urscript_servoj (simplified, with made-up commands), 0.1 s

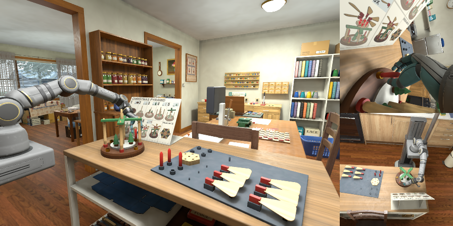R joints -6 63 -20 52 -29 71 70, 584 -160 923, -35 -17 -92, 34 -94 4, 23, tips 12 22 105, 20 57 105, 5 57 105. Torso joints 578. Base. Camera -148 -849 1190, 84 52 -16, 53 -85 0
servoj([-0.1019, 1.1060, -0.3451, 0.9116, -0.5051, 1.2307, 1.2262])
rq_move(182)
set_thumb([0.012, 0.022, 0.105])
set_index([0.020, 0.057, 0.105])
set_middle([0.005, 0.057, 0.105])
set_torso([0.578])
set_base([0.000, 0.000, 0.0000])

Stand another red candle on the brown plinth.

servoj([-0.1035, 1.0723, -0.3480, 0.9245, -0.5061, 1.2438, 1.2091])
rq_move(181)
set_thumb([0.012, 0.021, 0.105])
set_index([0.020, 0.058, 0.105])
set_middle([0.006, 0.057, 0.105])
set_base([0.000, 0.000, -0.0001])
